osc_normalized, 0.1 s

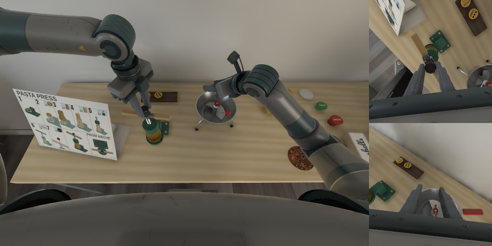R 586 -113 260, 61 35 -71, 50 -87 0, 46. L 440 145 295, 0 0 -100, 87 -49 0, 31. Base. Head 0 60. Camera 122 0 750, 50 0 -87, 0 -100 0

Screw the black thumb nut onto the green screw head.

[0.000, 0.000, 0.000, 0.000, 0.000, 0.000, 0.28, 0.000, 0.000, -0.008, 0.000, 0.000, 0.000, 0.74, 0.000, 0.000, 0.000, 0.000, 0.000]
